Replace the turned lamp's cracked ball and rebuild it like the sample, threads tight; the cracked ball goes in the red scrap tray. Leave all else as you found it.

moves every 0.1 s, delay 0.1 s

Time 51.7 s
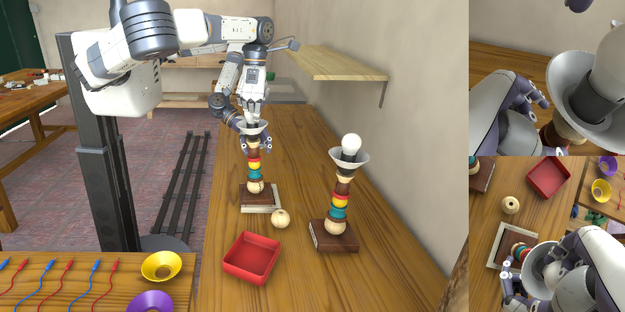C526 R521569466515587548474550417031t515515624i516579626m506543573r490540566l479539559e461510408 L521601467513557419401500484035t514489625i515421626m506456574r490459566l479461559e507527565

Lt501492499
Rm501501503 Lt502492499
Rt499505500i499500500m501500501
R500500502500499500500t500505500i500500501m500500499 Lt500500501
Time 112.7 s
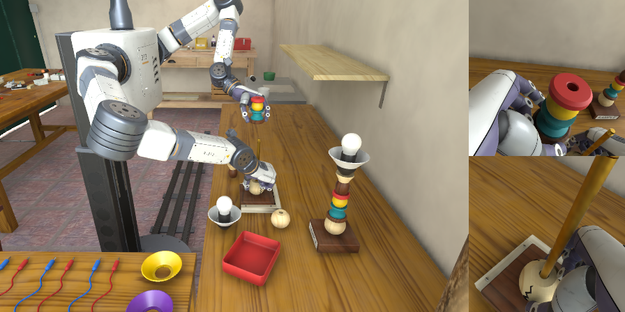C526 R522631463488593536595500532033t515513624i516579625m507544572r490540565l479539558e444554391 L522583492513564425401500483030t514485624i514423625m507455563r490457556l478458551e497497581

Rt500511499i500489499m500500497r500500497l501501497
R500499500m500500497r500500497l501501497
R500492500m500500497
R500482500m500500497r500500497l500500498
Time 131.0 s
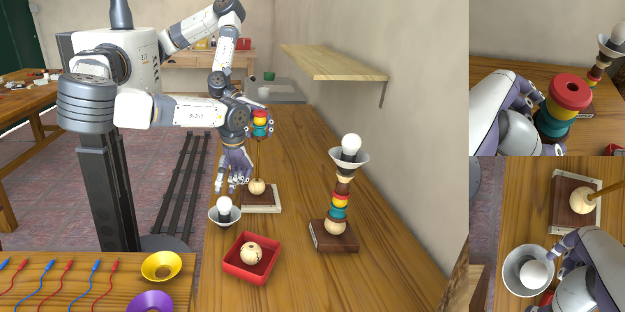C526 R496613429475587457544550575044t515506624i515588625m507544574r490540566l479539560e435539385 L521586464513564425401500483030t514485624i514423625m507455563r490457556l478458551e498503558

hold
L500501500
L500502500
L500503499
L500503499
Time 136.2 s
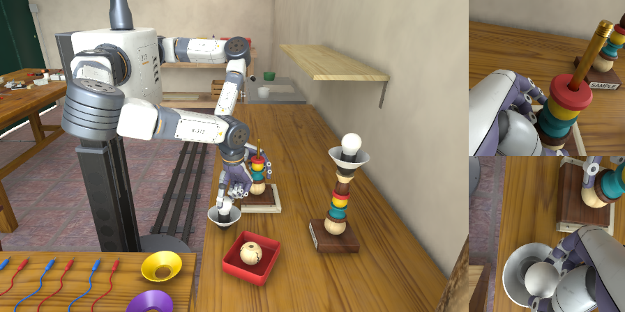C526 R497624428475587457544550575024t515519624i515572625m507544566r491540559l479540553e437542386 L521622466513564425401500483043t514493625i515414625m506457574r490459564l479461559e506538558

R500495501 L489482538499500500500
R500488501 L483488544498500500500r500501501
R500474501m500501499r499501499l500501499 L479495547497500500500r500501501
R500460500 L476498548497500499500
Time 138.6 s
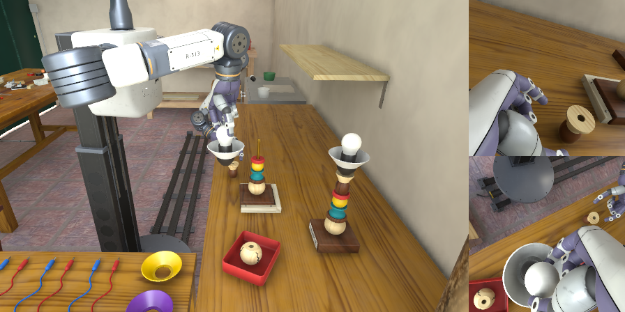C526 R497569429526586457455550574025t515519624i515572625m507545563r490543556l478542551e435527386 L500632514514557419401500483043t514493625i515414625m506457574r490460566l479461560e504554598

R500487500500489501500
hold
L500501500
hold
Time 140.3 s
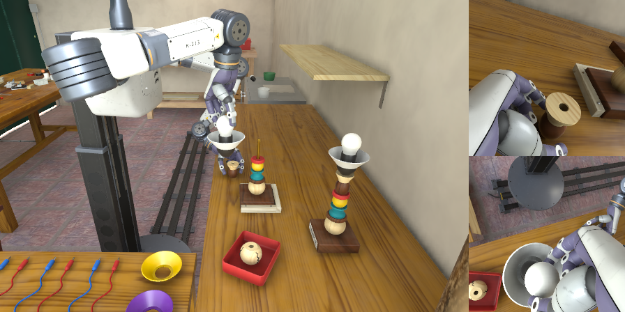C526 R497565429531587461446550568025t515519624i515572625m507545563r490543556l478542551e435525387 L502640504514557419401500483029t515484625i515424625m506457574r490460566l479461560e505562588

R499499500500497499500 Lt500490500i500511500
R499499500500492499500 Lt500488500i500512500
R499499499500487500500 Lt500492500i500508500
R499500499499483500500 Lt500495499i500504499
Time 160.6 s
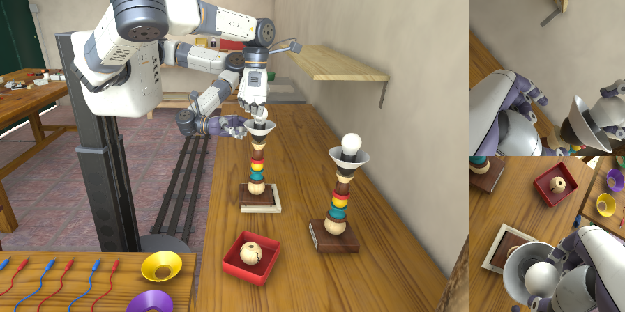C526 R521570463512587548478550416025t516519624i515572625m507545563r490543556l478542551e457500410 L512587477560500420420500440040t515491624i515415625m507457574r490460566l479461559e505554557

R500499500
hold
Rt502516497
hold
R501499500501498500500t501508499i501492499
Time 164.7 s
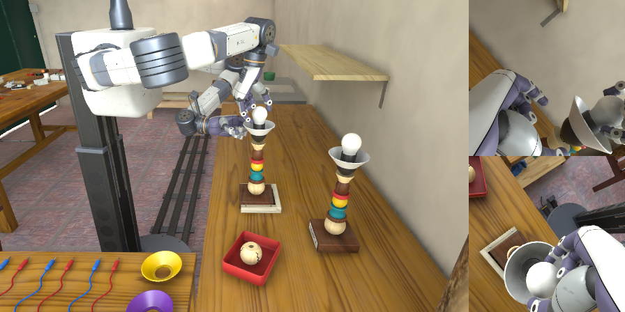C526 R521569463547587515417550474027t515518624i515576626m506544574r490540566l478539559e465523406 L512587477560500420420500440040t515491624i515415625m507457574r490460566l479461559e505554557

R500500500500502500500t500499500i500499500
R500500501500504500500t501505499i501494499m500500499r500500499
R500500501500508500500t501511498i501488498m500500497r500500497l501500498
R500500501500514500500t501515497i501485497
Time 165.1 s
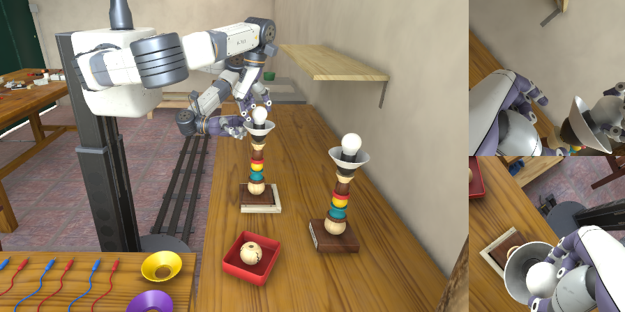C526 R521569463548587512416550479025t515519624i515574625m506544573r490540565l479539559e466523407 L512587477560500420420500440040t515491624i515415625m507457574r490460566l479461559e505554557

R500500502500524500500i501486497m500500497r500500497l501500497e501496502
R500499503500535500500t502514497i502485497m500500497r500500497
R500499503500547500500m500500497r500500497l501500498
R501500504500556500500m500500497r500500497l500500498e502495504
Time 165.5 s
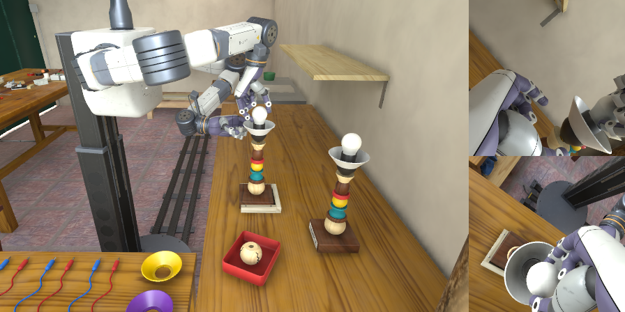C526 R521569463548587489415550519024t514520624i515574625m506544569r490540561l479540556e467522408 L512587477560500420420500440040t515491624i515415625m507457574r490460566l479461559e505554557

R501500504500561500500e501492504
R502499504500562500500t503514498m500500497r500501497l500500498e500492503
R503499503500562500500e500494502
R503500502500562499500m500500497l500501498
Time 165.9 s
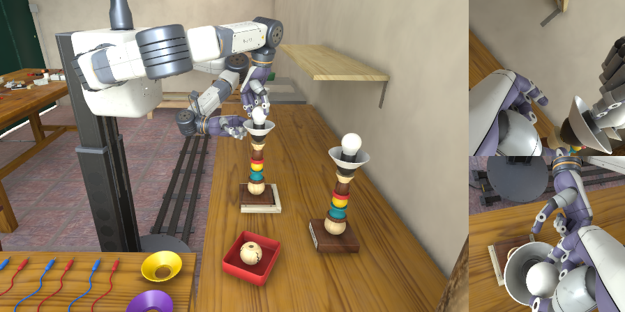C526 R521570464522587456459549577024t514520624i515574625m506544565r491541558l479540553e467519410 L512587477560500420420500440040t515491624i515415625m507457574r490460566l479461559e505554557

R503500501500562499500e497493499
R504499500500562500500m500501498r499501499l500501498
R504499499500561500500e495490499
R504500498499561500500e493490497
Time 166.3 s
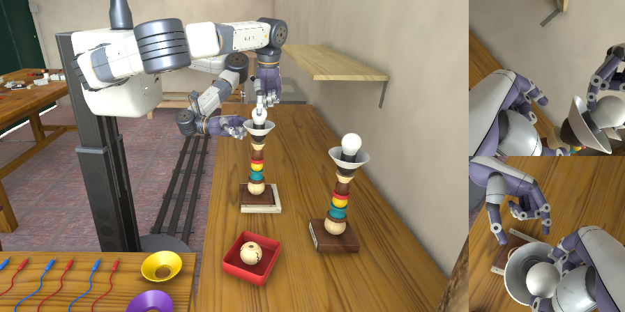C526 R521570464480587454532550580025t514519624i515573625m506545563r490542557l478541551e466517410 L512587477560500420420500440040t515491624i515415625m507457574r490460566l479461559e505554557

R503499497499563500500r500501499l500501499e492488497
R502499497500562500500
R501500496500562500500
R500500495499562500500e491489496
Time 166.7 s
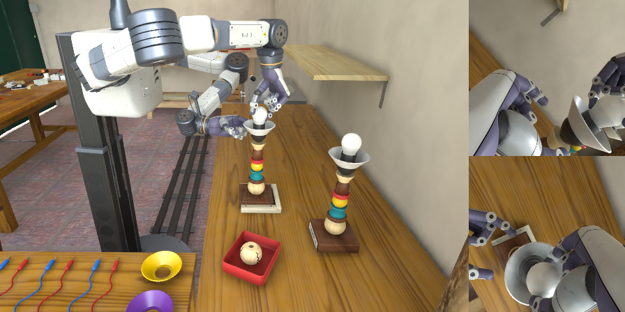C526 R521570463452587486582550526025t514519624i515574625m506545563r490542556l478542550e463513408 L512587477560500420420500440040t515491624i515415625m507457574r490460566l479461559e505554557

R499499495499562500500e491485498
R498499496499562500500t504515497i501486497r500501500e491485499
R497499496500562501500e492488499
R496500496500562501500e494488501
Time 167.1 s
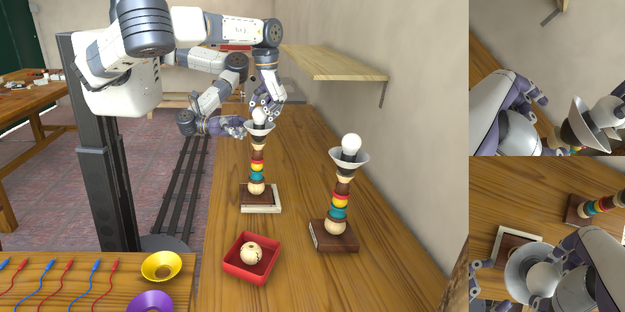C526 R521570463458587527573550454025t515520624i515574625m506545563r490543556l478542550e459508407 L512587477560500420420500440040t515491624i515415625m507457574r490460566l479461559e505554557

R496500497500563501500e495488502
R495499498499561501500e496488504
R496499499500558501500e498489505
R496500499500553501500e499491505
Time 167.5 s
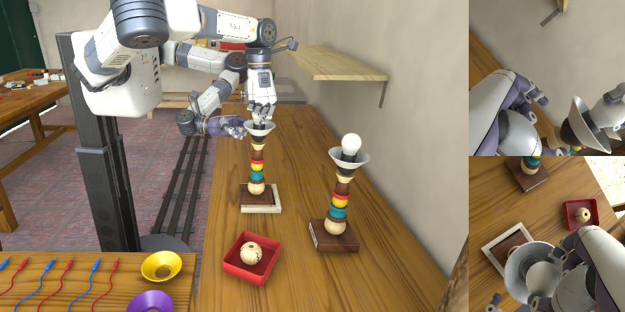C526 R521570463493587550512550414025t516520624i515574625m506545563r490543556l478542550e457503408 L512587477560500420420500440040t515491624i515415625m507457574r490460566l479461559e505554557

R497499499500541500500e500493505
R498499500500528500500
R499499500500515500500t501514497
hold
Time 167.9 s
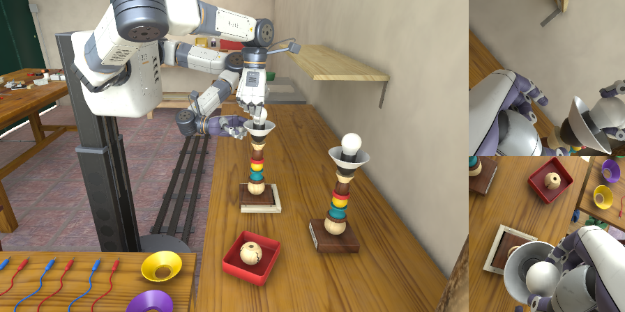C526 R521570463515587548475550417025t516520624i515574625m506545563r490543556l478542550e457501410 L512587477560500420420500440040t515491624i515415625m507457574r490460566l479461559e505554557

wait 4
R499499499
hold
hold
R500499499501496500500t500511498i501489498
R500499499501491500500t500504500i500496500
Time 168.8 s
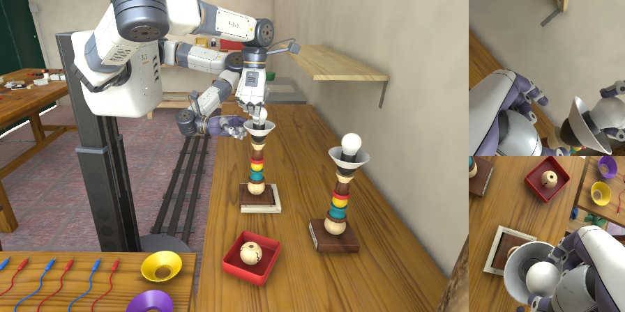C526 R521570463515587548475550417025t516520624i515574625m506545563r490543556l478542550e457501410 L512587477560500420420500440040t515491624i515415625m507457574r490460566l479461559e505554557

R501499499500479500500t500499500i500501500
R503499499500466500500t499497500i500503500e500505497
R504499500500453500500t499497500i501504500
R504500501500444500500
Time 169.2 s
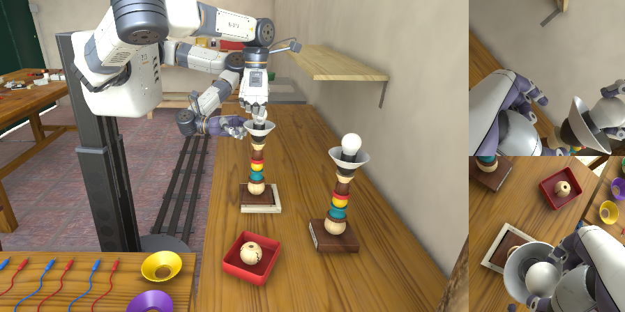C526 R521569463497587550506550414029t516517624i514577625m506545563r490543556l478542550e457503408 L512587477560500420420500440040t515491624i515415625m507457574r490460566l479461559e505554557

R504500502500438500500i500501500m500500502r500499501l500499501e504511496
R504500503500437500500t499499500m500499506r500500503l501497503e505510498
R503500504500437499500r500499504l500499504e506510500
R502501505501437499500m500500506r500497504l500499503e507511501
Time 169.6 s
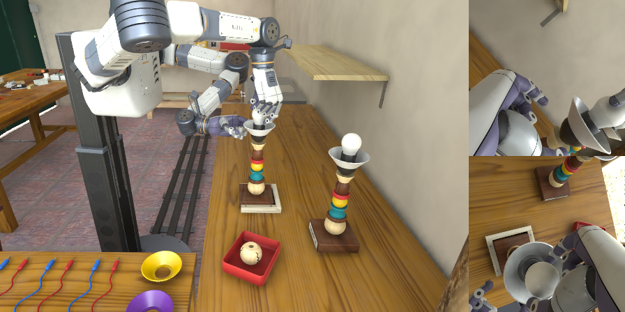C526 R521569463459586530569550448031t516515625i515578625m506544567r490543558l478540552e460508407 L512587477560500420420500440040t515491624i515415625m507457574r490460566l479461559e505554557

R501500505500437500500m500500506r500498505l501499505
R500500505500436500500r500500504l501499504
R499500505500437499500r500500504l501500504e509511503
R498500505501437499500e507509503
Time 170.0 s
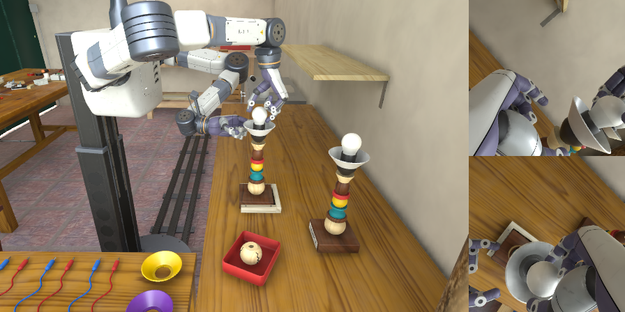C526 R521569463451586488584551521031t515515625i515578625m506544573r490541564l479539558e463513408 L512587477560500420420500440040t515491624i515415625m507457574r490460566l479461559e505554557

R496500505500437500500e507510503
R495500503500437500500r500500501e507511503
R495500502500436500500e506510502
R495500501501437500500e504508501
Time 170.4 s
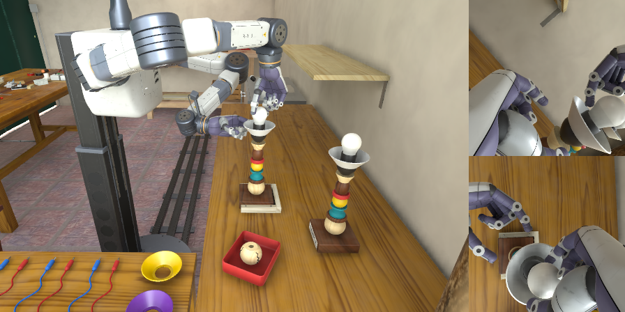C526 R521569464479587455536550579031t515515625i515578625m506544574r490540566l479539559e466517409 L512587477560500420420500440040t515491624i515415625m507457574r490460566l479461559e505554557

R495501500500438500500e504508501
R495500499500437500500e503509500
R496500498500437500500e501506499
R497500497500437500500e499506497
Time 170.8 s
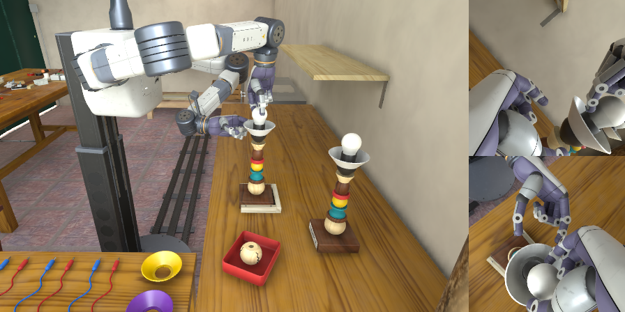C526 R520569464522587455462550578031t515515625i515578625m506544574r490540566l479539559e467520409 L512587477560500420420500440040t515491624i515415625m507457574r490460566l479461559e505554557

R497500496500437500500
R498500495500438500500e497508494
R499500495500442500500e496505494
R500500496500447500500e496503495
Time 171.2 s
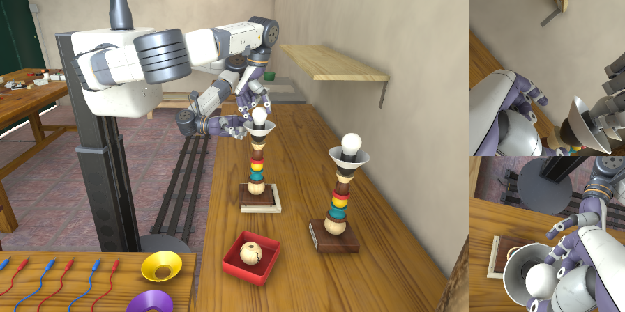C526 R520569463549587489416550520031t515515625i515578625m506544574r490540566l479539559e466522407 L512587477560500420420500440040t515491624i515415625m507457574r490460566l479461559e505554557

R500501497500459500500e497503496
R501500498500472500500
R501500499500485500500
hold
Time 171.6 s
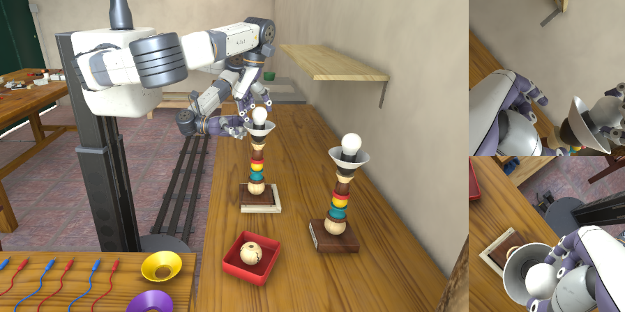C526 R520569463548587515417550475031t515515625i515578625m506544574r490540566l479539559e465524406 L512587477560500420420500440040t515491624i515415625m507457574r490460566l479461559e505554557

hold
hold
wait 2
R500501500
hold
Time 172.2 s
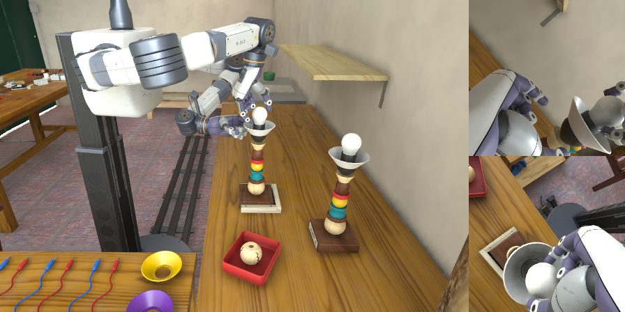C526 R520569463548587516417550474031t515515625i515578625m506544574r490540566l479539559e465524406 L512587477560500420420500440040t515491624i515415625m507457574r490460566l479461559e505554557

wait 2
Rt500505500i501495500
R500500500500501500500
R500500501500502500500t500505500i500495500
R500500501500504500500t500501500i500499500
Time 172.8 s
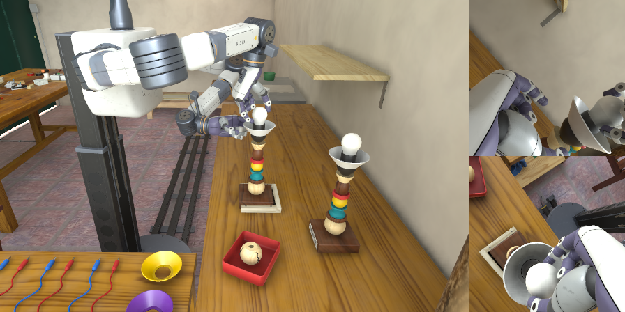C526 R520570463548587515417550475026t515518625i515575625m506544574r490540566l479539559e465524406 L512587477560500420420500440040t515491624i515415625m507457574r490460566l479461559e505554557

R500500501500508500500t500506499i500494499m500500499r500500499l500500499
R500500501500514500500t500512498i501489498m500500497r500500497l500500497
R500500502500524500500t501514497i501486497e502496503
R500500503500535500500m500500497r500500497l501500497
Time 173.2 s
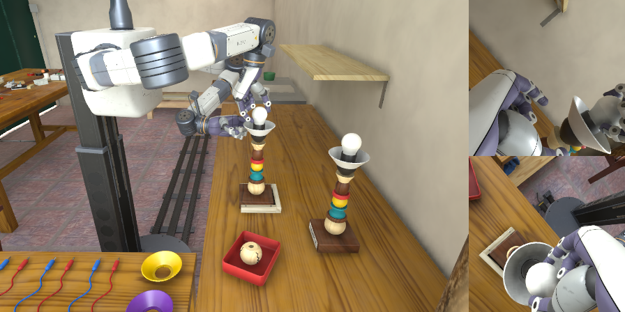C526 R520570463549587508414550487024t514520624i515574625m506544572r490540564l479539558e466523407 L512587477560500420420500440040t515491624i515415625m507457574r490460566l479461559e505554557

R500500504500547500500t503515497i501486497m500500497r500500497
R501500505500556500500m500500497r500500497l501501498e503495505
R502500504500560500500m500500497r500500497l500500498e502492505
R503500504500562500500e501492504
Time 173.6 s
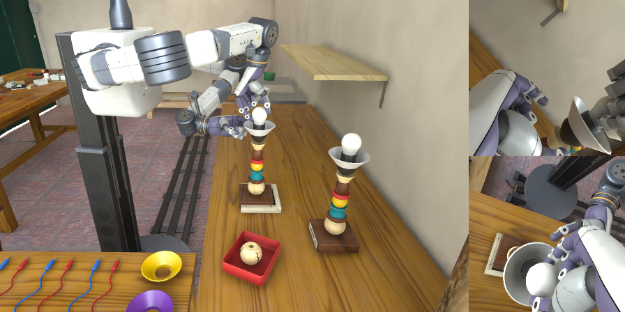C526 R521570464543587474426550544024t514520624i515573625m506544568r490540561l479540555e467521409 L512587477560500420420500440040t515491624i515415625m507457574r490460566l479461559e505554557

R503499503500562500500m500500497r500501497l500500498e500492503
R504500502500563500500
R504500501500563500500m500500497l500501498
R504500500500562500500m500501498r499501499e495491498
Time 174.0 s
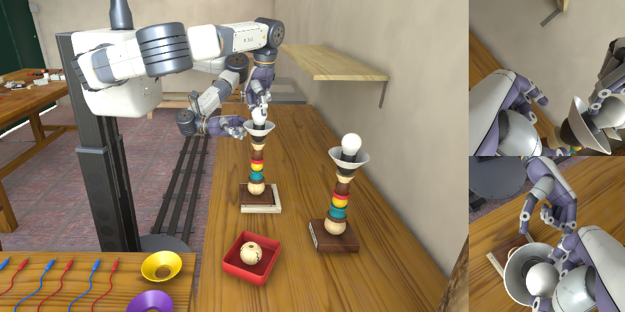C526 R521570464507586450487550585024t514520624i515573625m506544565r491541558l479540552e467519410 L512587477560500420420500440040t515491624i515415625m507457574r490460566l479461559e505554557

R504500498500562500500e494488498
R504500498500562499500
R503500497500562499500t504515497r500501499l500501499
R502500496500561500500e492490496
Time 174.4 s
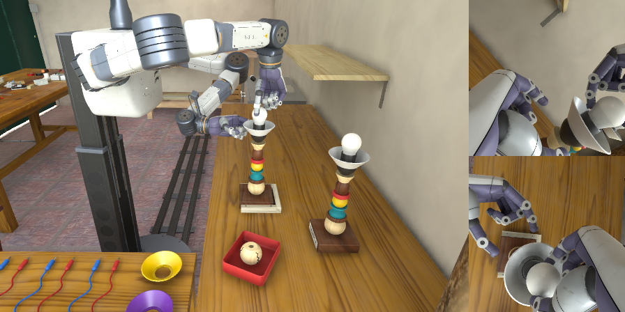C526 R521570464467587463557550565024t514520624i515573625m506545563r490542557l479540551e465515409 L512587477560500420420500440040t515491624i515415625m507457574r490460566l479461559e505554557

R501500495499562500500e491487497
R500500495499562500500e491488497
R499500495500562500500e491490496
R498500495500561500500e491489497
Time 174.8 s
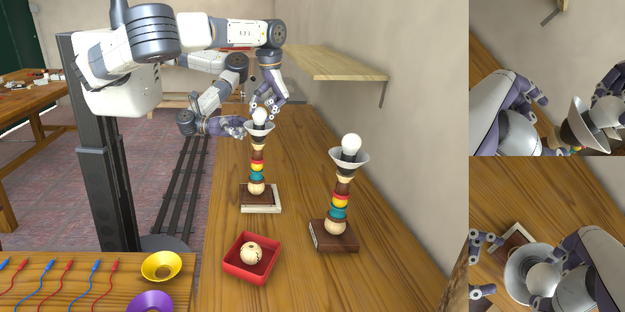C526 R521570463450587502587550498024t514520624i515573625m506545563r490542556l478541551e461510407 L512587477560500420420500440040t515491624i515415625m507457574r490460566l479461559e505554557

R497500495500563501500e492488499
R496500496499562501500e494488501
R496499497499562501500e495489502
R495499498499562500500t502510499i501490499r500501499e496488503
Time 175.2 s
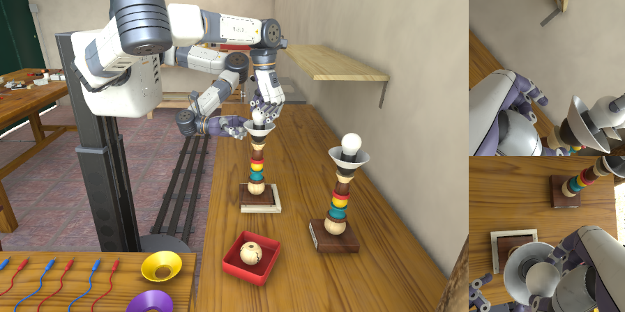C526 R521570463469587539554550432024t515520624i515574625m506545563r490542556l478541551e458506407 L512587477560500420420500440040t515491624i515415626m507457574r490460566l479461559e505554557

R495500499500558500500t502506499i501494499r500501500e497489504
R495500500500553501500i501493499m500500501r500500501l500500501e499490505
R497500500500541501500e500493505
R498500500500529501500t501506499m500500502r500499501l501500502
